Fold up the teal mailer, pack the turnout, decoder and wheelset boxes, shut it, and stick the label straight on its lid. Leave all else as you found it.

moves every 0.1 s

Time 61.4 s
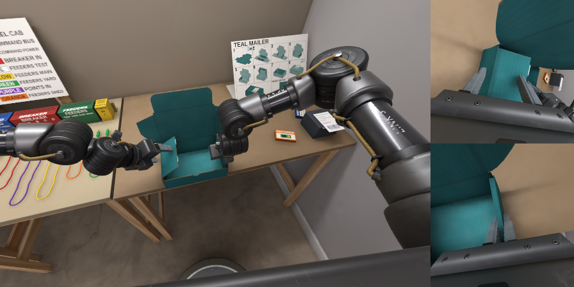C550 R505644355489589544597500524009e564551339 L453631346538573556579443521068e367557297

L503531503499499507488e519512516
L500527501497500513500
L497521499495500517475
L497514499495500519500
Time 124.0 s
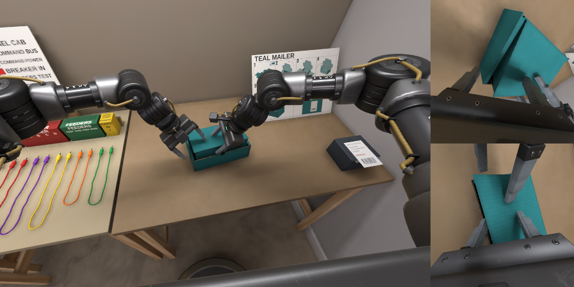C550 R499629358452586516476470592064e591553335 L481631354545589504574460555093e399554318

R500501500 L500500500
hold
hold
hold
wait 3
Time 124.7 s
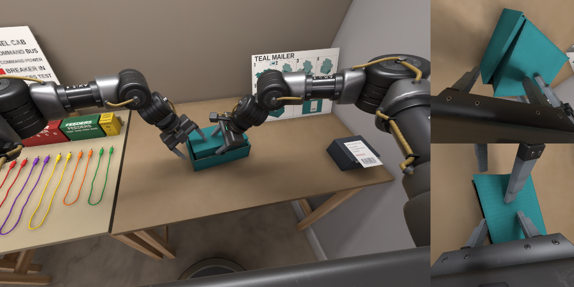C550 R499629358452586515476470592064e591553335 L481631354545589503574460554093e399554318

R504488494499501501521e506489498 Le500500500
R508476489498502502500 L500501499
R514468487493505505500 L500505498
R518470488489508508519 L501511496
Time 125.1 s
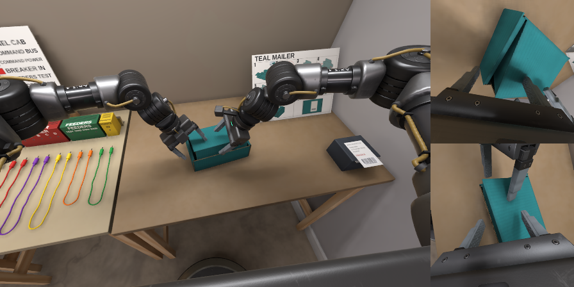C550 R503621354449585513482475595085e596548333 L481632353546589504574460554093e399555318

R524476491487511511500 L501516496
R527484493488512511496 L501517497
R524492496490513511500 L501516498
R517496497491514512497 L500515498
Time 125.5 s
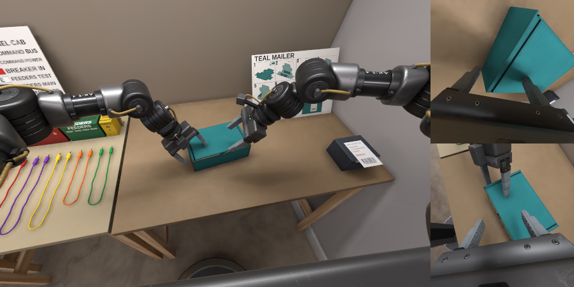C550 R512615352440579510499487599080e611549326 L481637352545589504574460554093e399559318

R515500497492515512500 L500510499
R518500498492515511500
R522501498492515511500 L500505499
R523500498491515512495
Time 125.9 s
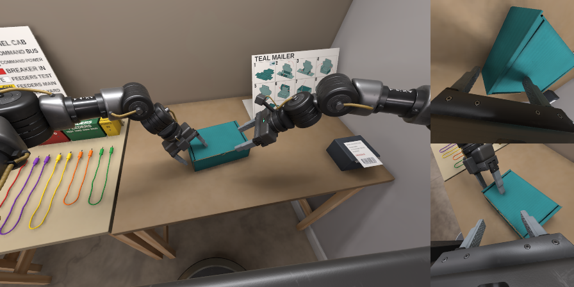C550 R519615351431570515520499598077e624556317 L481638353546588504574459553093e399560318

R523501497492515512500
R524500497492515512497
R524501497492515511500
R524500497492515511497
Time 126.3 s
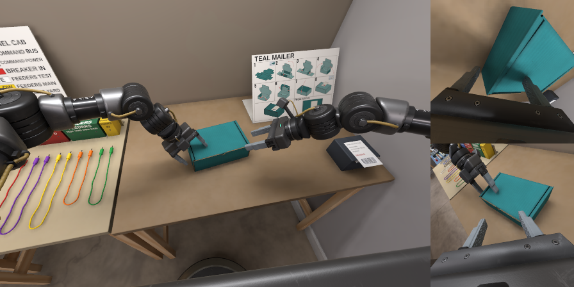C550 R529615350423560524541517590066e635561305 L481638353547588505573458554093e398560318

R523500497492515511500
R523500497492515511497
R523501497492515512500
R524501497492515512497
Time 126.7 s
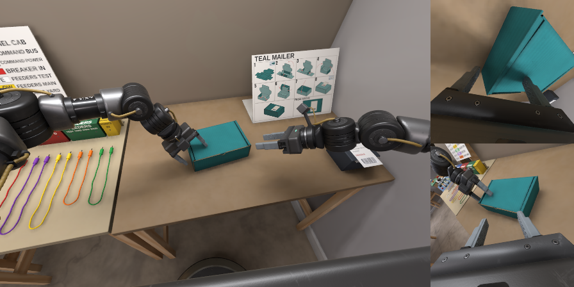C550 R538615348421551534554533577060e644563293 L481638353547588505573458554093e398560318

R523501497492515511500
R524500498492515511497
R525501497492515511500
R527501496492515512497
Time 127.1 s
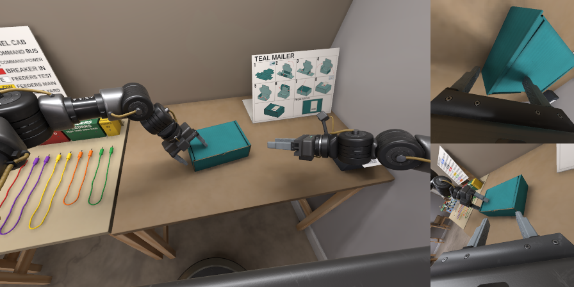C550 R547615347422544544562548562057e650564281 L481638353547588505573458554093e398560318

R528502495492515512500
R530503495492515511500
R530504494493515510500
R532505493493516510496
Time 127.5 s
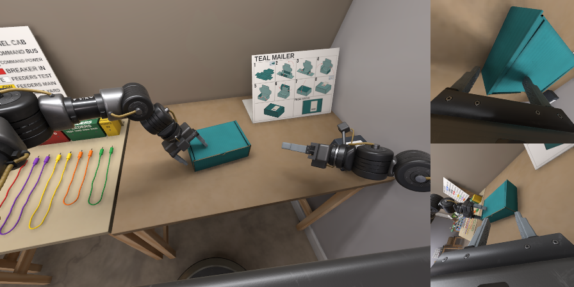C550 R558616345426538555564563543054e654561270 L481638353547588505573458554093e398560318

R536506492493517511500
R539507491493517511500
R540507491494516510500
R540507490493516510495
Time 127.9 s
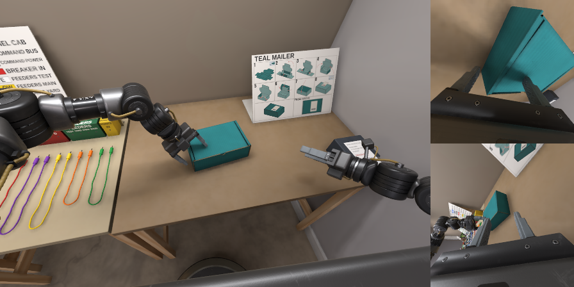C550 R575618341436533569561577520045e657557260 L481638353547588505573458554093e398560318

R540507491493516510500
R540507491493517510500
R540507490493517510500
R539507490493516510496e502492484 Le504500501
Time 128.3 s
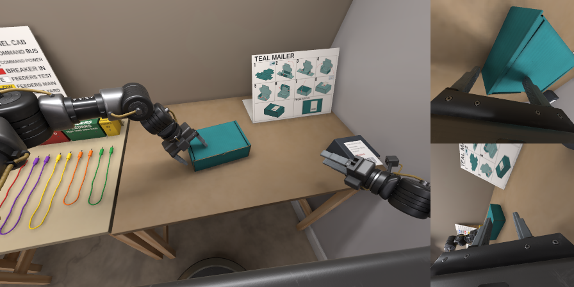C550 R591621336448533579552586499041e658552253 L481638353547588505573458554093e398560318

R540507491493516510500
R540507491493517510497
R540507490493517510500
R539507490493516510500
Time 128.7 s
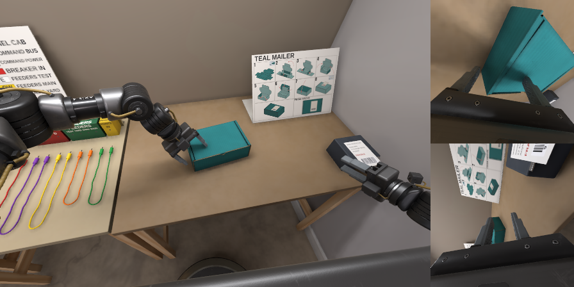C550 R605623333460534585539590482038e658549248 L481638353547588505573458554093e398560318

R540507491493516510500
R539507491493516510496
R535506492493517510500
R530506494494516510500
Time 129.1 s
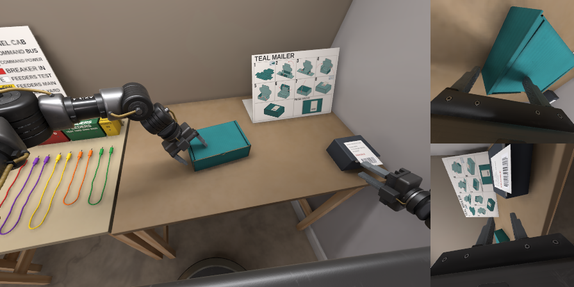C550 R621626329476538589518592465034e658545244 L481638353547588505573458554093e398560318

R531507497498513509500
R535511501503509507500
R538516510510505505500
R535519517514502504500
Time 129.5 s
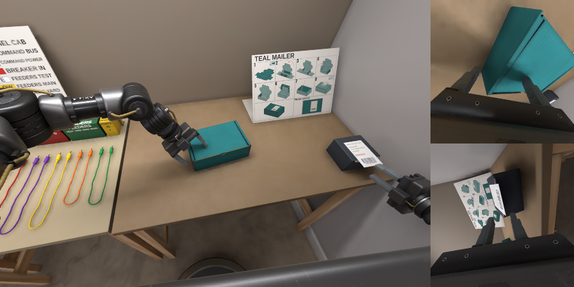C550 R635631330483530594505595470034e658549248 L481638353547588505573458554093e398560318

R521513514511500502500
R508506507
hold
hold
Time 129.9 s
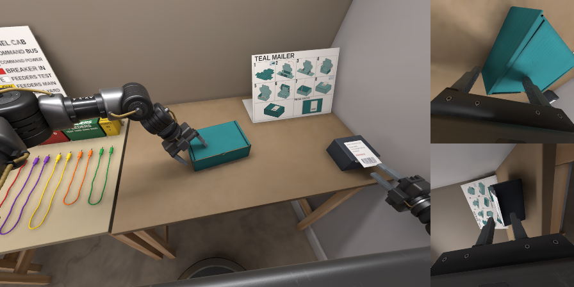C550 R639633333482523596504597477034e658558255 L481638353547588505573458554093e398560318

hold
R499500509504500500500
R497501516508500501500
R495502521511500502500
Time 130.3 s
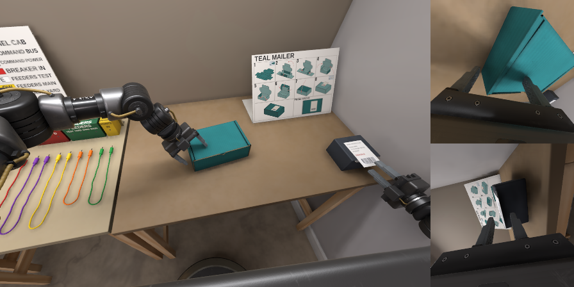C550 R638633336482517597503599484034e657561257 L481638353547588505573458554093e398560318

R496502520510500502500e493529516
R497501513507500501500e496517506
Re498508502
hold
